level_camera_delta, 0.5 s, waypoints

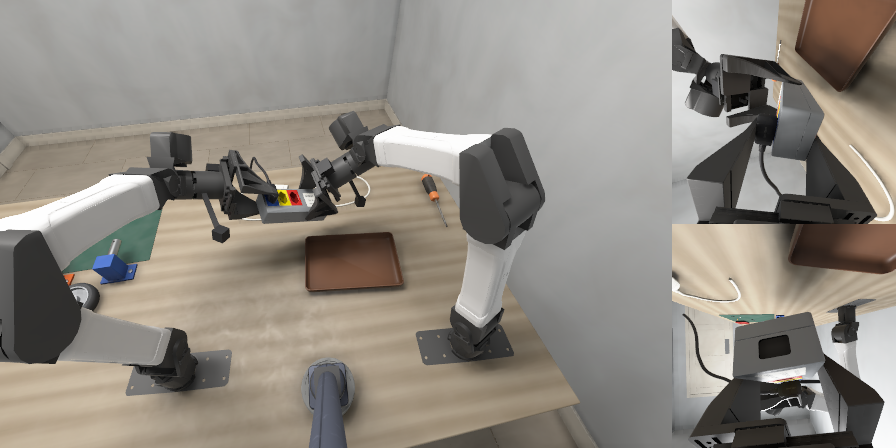R -74 503 453, -85 46 -25, 36 15 -92, 68. L -150 451 418, 82 41 39, -44 90 -1, 64. Camera 639, 0 79 62, 100 0 0

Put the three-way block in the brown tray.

R500500500500500500490 L500500500500500500490
